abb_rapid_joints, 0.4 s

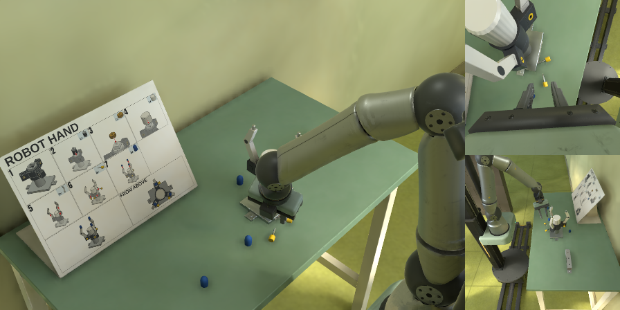R joints -16 5 3 133 -33 41 118, 408 41 92, 20 -30 -93, -95 -29 -11, 34. Torso joints 418. Base. Camera -166 775 1073, 53 -54 -65, -72 -70 0
MoveAbsJ [-16.0,5.2,2.6,132.9,-32.8,40.9,117.8], vmax, fine, tool0;
g_MoveTo 34.4;
Set_torso [417.5];
Set_base [0.0,0.0,0.0];

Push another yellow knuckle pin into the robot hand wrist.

MoveAbsJ [-19.0,12.1,3.5,133.6,-40.9,40.4,119.7], vmax, fine, tool0;
Set_base [0.0,-0.1,0.0];
